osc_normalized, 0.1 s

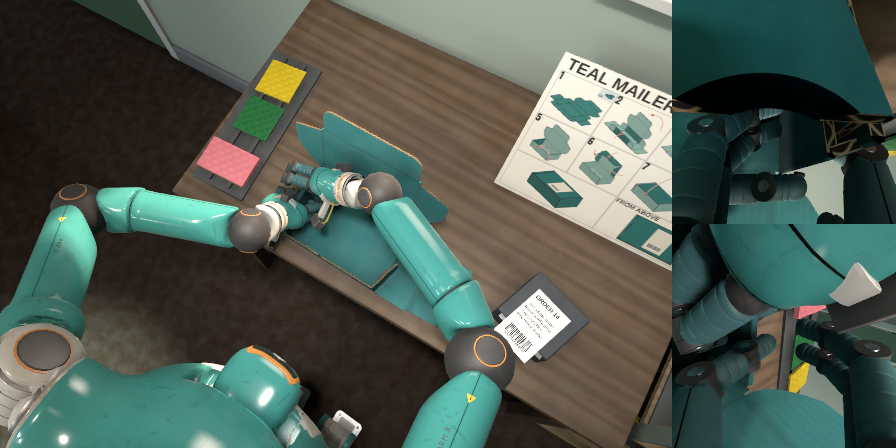R 488 185 97, -2 77 -63, -17 62 77, 16, tips 0 -15 143, 12 18 147, -12 17 147. L 485 170 35, 62 1 -78, -2 100 0, 7, tips 0 16 146, 12 -8 145, -12 -8 144. Base. Camera 228 -149 1042, 22 23 -95, 51 -85 -8

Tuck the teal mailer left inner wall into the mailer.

[-0.001, -0.003, -0.004, 0.000, 0.000, 0.000, 0.16, 0.000, -0.006, 0.000, 0.000, 0.000, 0.000, 0.000, 0.000, 0.000, 0.000, 0.000, 0.000, 0.000, 0.000, 0.000, 1.00, 0.000, 0.000, 0.000, 0.000, 0.000, 0.000, 0.000, 0.000, 0.000, 0.000, 0.000, 0.000]
